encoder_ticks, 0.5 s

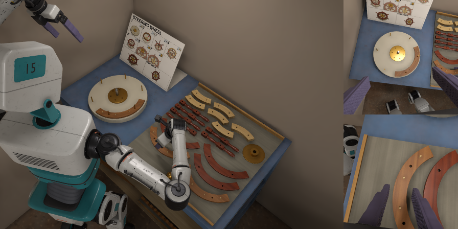R joints 93 116 -98 132 -78 72 -47, 272 -379 80, 18 33 -93, 87 -49 0, 46. L joints 142 19 -84 66 -55 106 -131, 417 51 529, 27 -25 -93, -23 -95 19, 128. Torso joints 361. Base. Camera -451 -595 1311, 59 14 -80, 23 -97 0
3106,3369,935,3552,1157,2864,1510,46,3663,2259,1087,2797,1423,3252,558,128,361,0,0,2048

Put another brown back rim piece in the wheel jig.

3073,3354,872,3535,1115,2786,1490,46,3663,2259,1087,2797,1423,3252,557,128,361,0,0,2048
